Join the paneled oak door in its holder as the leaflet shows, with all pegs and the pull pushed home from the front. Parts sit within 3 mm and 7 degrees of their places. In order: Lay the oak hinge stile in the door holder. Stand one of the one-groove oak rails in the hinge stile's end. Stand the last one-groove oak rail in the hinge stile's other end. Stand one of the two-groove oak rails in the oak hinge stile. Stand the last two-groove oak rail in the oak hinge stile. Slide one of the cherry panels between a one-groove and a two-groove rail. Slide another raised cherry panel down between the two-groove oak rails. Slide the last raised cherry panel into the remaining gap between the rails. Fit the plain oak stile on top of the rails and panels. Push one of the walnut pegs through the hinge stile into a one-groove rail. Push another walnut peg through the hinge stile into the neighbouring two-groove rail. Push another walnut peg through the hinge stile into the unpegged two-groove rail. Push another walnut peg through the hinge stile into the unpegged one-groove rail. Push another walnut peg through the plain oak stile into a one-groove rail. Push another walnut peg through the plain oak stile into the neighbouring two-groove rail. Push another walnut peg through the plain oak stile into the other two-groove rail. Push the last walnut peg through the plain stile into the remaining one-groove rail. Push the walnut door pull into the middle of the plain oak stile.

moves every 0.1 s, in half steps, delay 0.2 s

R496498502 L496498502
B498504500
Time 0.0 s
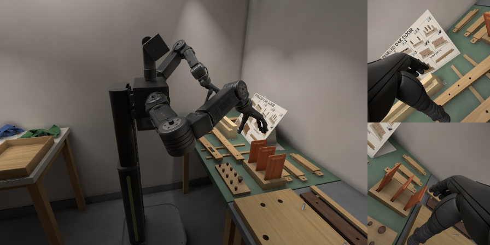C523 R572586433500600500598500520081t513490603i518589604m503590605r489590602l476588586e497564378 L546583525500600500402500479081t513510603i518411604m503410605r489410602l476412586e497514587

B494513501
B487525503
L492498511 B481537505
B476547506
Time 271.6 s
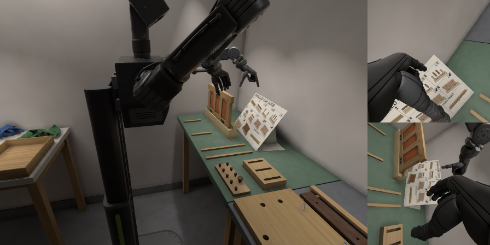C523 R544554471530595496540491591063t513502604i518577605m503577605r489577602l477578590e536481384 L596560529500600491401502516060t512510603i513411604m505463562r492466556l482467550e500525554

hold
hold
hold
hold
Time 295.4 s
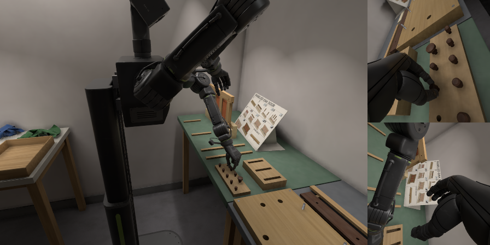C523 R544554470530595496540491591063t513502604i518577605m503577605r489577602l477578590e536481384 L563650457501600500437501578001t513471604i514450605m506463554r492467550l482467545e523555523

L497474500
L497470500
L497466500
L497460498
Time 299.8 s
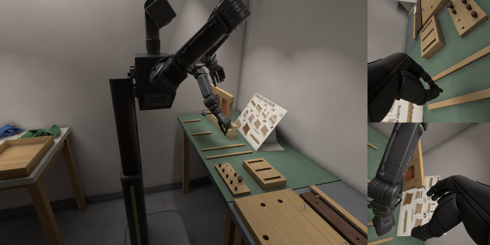C523 R547554516530595497539491592063t513502604i518577605m503577605r489577602l477578590e540480430 L563629521528595515445503583002t514471604i514450605m506462553r491464547l482465543e516541588

L481512586524514461500
L483512587524514461500
L482512588525514459500
L482514588525514459500
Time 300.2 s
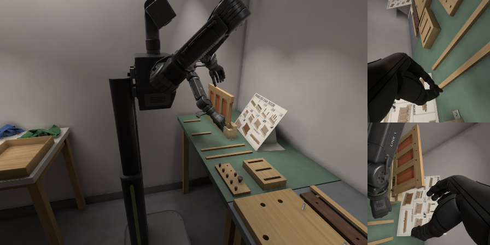C523 R547554516530595497539491592063t513502604i518577605m503577605r489577602l477578590e540481430 L561630535550583524453503588002t514471604i514450605m506462553r491464547l482465543e503547598

L482514588525514459500
L483514587525514459500
L483514587525514459500
L482514588527514457500e426524520
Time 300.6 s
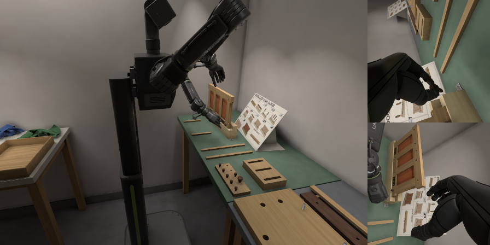C523 R547554516530595496539491592063t513502604i518577605m503577605r489577602l477578590e540481430 L559632552572563530461500592002t514471604i514450605m506462553r491464547l482465543e488553605

L482514591527514457500
L482514588525516459500
L484514585524516461500
L484514585527516460500
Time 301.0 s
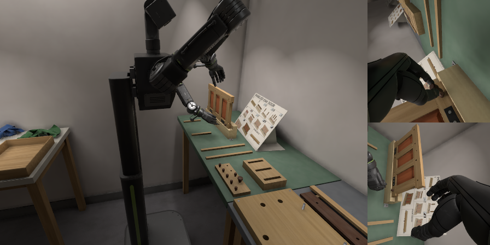C523 R547554516530595496539491592063t513502604i518577605m503577605r489577602l477578590e540481430 L557634567586540531468495595002t514471604i514450605m506462553r491464547l482465543e477557608

L484514588527514460500
L484516588525514459500
L490516584524514461500
L503514570519512467500
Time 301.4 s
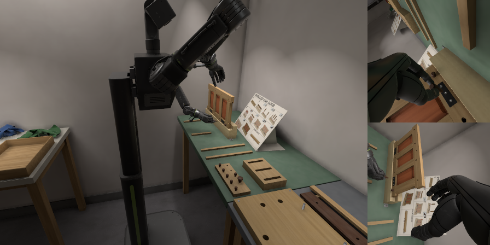C523 R547554516530595496539491592063t513502604i518577605m503577605r489577602l477578590e540481430 L555636582595515528474487596002t514471604i514450605m506462553r491464547l482465543e473559608

L516512552514508478500e532526481
L527510530510504487500
L530506517
L521502506
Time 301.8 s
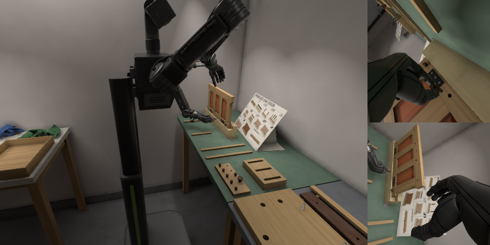C523 R547554517530595496539491592063t513502604i518577605m503577605r489577602l477578590e540480430 L557637591597501523477483596002t514471604i514450605m506462553r491464547l482465543e477563605

L510500500
hold
hold
hold
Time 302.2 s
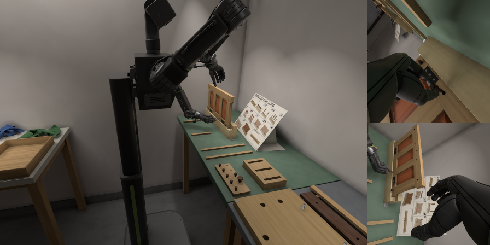C523 R547554516530595496539491592063t513502604i518577605m503577605r489577602l477578590e540480430 L560638592597500524477482596002t514471604i514450605m506462553r491464547l482465543e479565604

L500498497
hold
hold
L500498497
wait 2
L501498498500502500500
L503496500500504500500
L504496501500506497500
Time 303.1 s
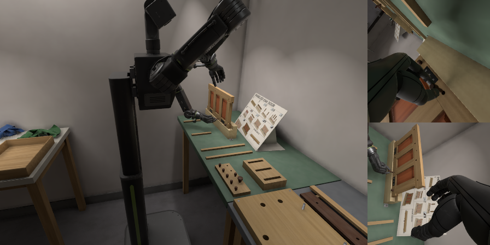C523 R547554516530595496539491592063t513502604i518577605m503577605r489577602l477578590e540480430 L560638592597500524477482596002t514471604i514450605m506462553r491464547l482465543e479565604

L506496502
L509498502501504498500t500490497i501512496
L509498502
hold
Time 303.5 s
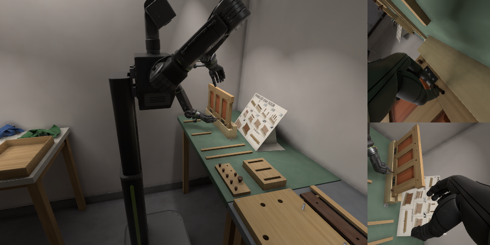C523 R547554516530595496539491592063t513502604i518577605m503577605r489577602l477578590e540480430 L561638592598499521479483596002t514471604i514450605m506462553r491464547l482465543e481565604

hold
hold
hold
L501498498
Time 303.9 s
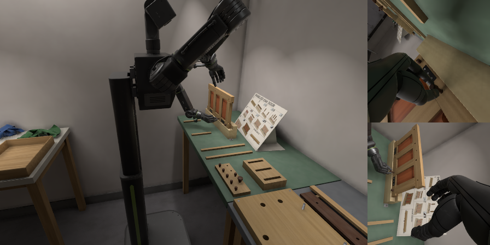C523 R547554516530595496539491592063t513502604i518577605m503577605r489577602l477578590e540480430 L562638592598499520480482596002t514471604i513451605m506462553r491464547l482465543e481565603

L506498499
L508498499500498500500
L510498500
L510498500
L510498500
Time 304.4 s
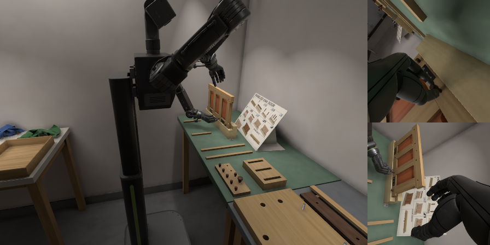C523 R547554516530595496539491592063t513502604i518577605m503577605r489577602l477578590e540480430 L564638593598499521479482596002t514471604i513451605m506462553r491464547l482465543e482565603

L510496500500498500500
L510496500
L510498500
L510498500
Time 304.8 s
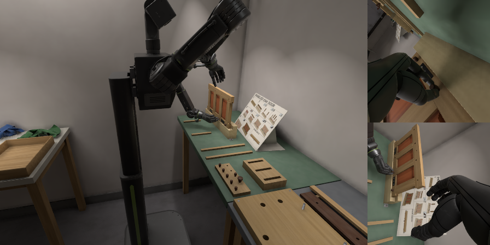C523 R547554516530595496539491592063t513502604i518577605m503577605r489577602l477578590e540480430 L566638593598499522479482596002t514471604i513451605m506462553r491464547l482465543e483566602

L509498502
L506498499
hold
hold
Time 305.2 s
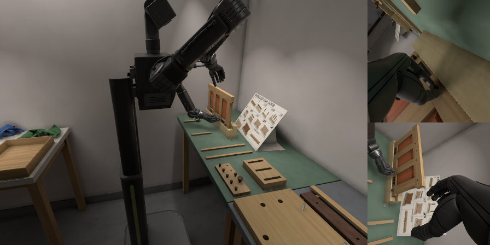C523 R547554516530595496539491592063t513502604i518577605m503577605r489577602l477578590e540480430 L567638594598499522478482596002t513471604i513451605m506462553r491464547l482465543e484566602

hold
L501498498t500492498i501508497
L498496499t500497499i500503499
Lt500501500i500499500
Lt500502500i500499500
Lt500502500i500499500
Lt500503500i500498500
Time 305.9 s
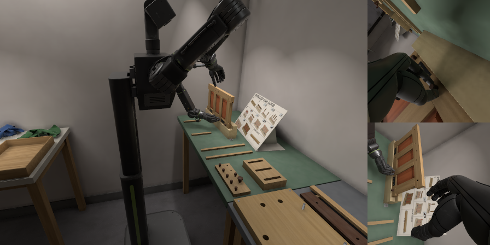C523 R547554516530595496539491592063t513502604i518577605m503577605r489577602l477578590e540480430 L567638594598499522478482596004t513472604i513449605m506462553r491464547l482465543e484566602

L497498498t500506500i500494500m500500501r500501501l500500501
Lt499514500i499487500m500500502r500501504
Lt499515500m500501506r500501503l500502504
Lt500508500i500493500m500500505r500501505l500501503
